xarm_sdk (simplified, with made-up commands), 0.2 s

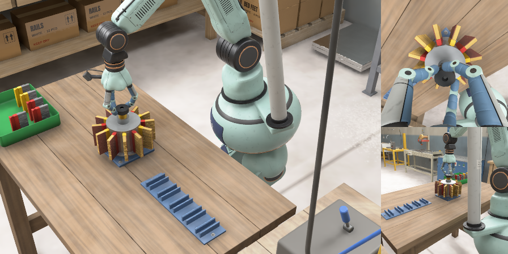R 399 120 165, 0 1 -100, -76 -65 0, 31, tips 0 -21 144, 17 -7 141, -6 30 143. Base. Camera 528 1509 1120, -20 -78 -60, -97 25 0
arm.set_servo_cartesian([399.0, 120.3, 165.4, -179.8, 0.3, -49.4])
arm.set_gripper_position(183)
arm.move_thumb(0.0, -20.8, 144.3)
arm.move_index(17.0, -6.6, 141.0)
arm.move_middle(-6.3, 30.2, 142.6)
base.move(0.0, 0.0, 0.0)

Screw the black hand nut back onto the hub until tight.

arm.set_servo_cartesian([393.5, 121.1, 168.4, -180.0, 0.5, -53.6])
arm.set_gripper_position(86)
arm.move_thumb(0.0, 5.1, 129.4)
arm.move_index(-12.1, -7.2, 122.2)
arm.move_middle(14.7, -8.7, 119.6)
base.move(0.0, -0.1, 0.0)
